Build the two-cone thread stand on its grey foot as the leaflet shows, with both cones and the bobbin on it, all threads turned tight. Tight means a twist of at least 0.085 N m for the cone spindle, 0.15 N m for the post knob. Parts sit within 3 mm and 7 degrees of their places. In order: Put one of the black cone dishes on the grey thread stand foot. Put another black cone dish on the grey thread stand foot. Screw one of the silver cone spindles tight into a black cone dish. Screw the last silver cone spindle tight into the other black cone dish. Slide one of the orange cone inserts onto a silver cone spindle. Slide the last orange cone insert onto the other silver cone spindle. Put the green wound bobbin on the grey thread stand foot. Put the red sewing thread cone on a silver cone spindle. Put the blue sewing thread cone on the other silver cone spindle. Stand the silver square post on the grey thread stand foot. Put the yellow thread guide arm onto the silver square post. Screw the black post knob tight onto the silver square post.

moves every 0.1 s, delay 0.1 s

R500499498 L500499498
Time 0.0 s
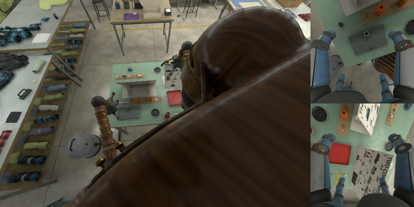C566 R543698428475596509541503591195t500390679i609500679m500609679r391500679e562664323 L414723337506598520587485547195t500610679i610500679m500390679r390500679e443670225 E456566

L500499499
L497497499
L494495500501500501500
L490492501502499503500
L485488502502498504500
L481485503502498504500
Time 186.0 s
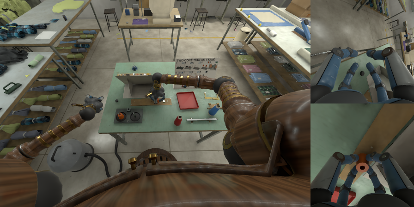C558 R507707388500600500518500598035t500473678i528500678m500528678r473500679e601613349 L379683368466562571451424543044t500532679i532500678m500468679r468500679e343617235 E489558

Rt500509496m500487494
R501498499t500508496m500488494
R501495499
R500490499i487500494
R497483496e498491506
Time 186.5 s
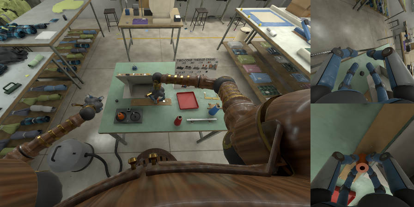C558 R507706388500600500518500598034t500473678i527500678m500527678r473500678e601613349 L379683368466562571451424543044t500532679i532500678m500468679r468500679e343617235 E489558

R493478493
R485476486
R477477478500501500500
R472478473500502499500e480497509
R468479471e475496511
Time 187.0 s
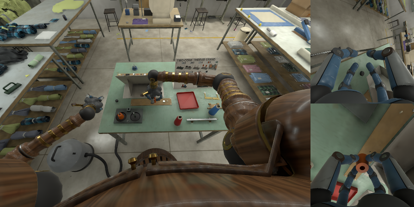C559 R498694380500600500519500598034t500473678i527500678m500527678r473500678e599609351 L378683368466562571451424543044t500532679i532500678m500468679r468500679e343617235 E489558

R467481471499501500500e474498510
R467483470499502500500e473501508
R467483469e472502507
R467484469500501500500e469501507
R467487469500501500500e467502506
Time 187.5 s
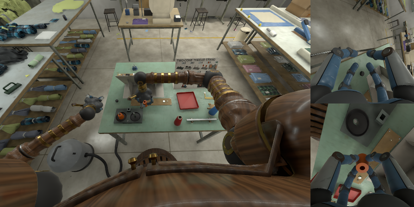C558 R477683362501600500522500597034t500473678i527500678m500527678r473500678e581608357 L379683368466562571451424543044t500532679i532500678m500468679r468500679e344617235 E489558

R468489470500502501500e467502505
R472492473e470502503
R475494477e472503501
R480497481499501500500e477503500
R486500485
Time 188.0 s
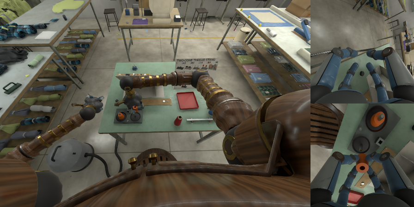C558 R462680348501600500525500597034t500473678i527500678m500527678r473500678e565610359 L379683369466562571451424543044t500532679i532500678m500468679r468500679e344617235 E489558

R492502491
R496504495
R499504497500500501500
R501503499
hold
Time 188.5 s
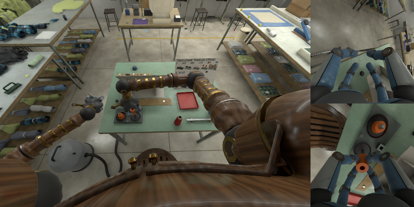C558 R459681346500600499525500597034t500473678i527500678m500527678r473500678e562611358 L379683369466562571451424543044t500532679i532500678m500468679r468500679e344617235 E489558

R501500499
hold
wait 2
R501503499
R501507499
R501511499
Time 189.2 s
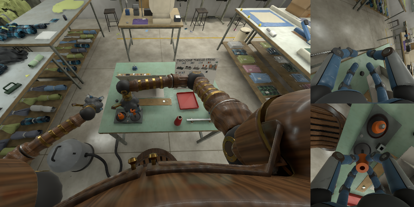C558 R459683346500600499525501597034t500473678i527500678m500527678r473500678e562612358 L379683369466562571451424543044t500532679i532500678m500468679r468500679e344617235 E489558

R501515500
R501521500e500507497
R501527499e499509496
R501530499501500501500e499513493
R502529499e499512493
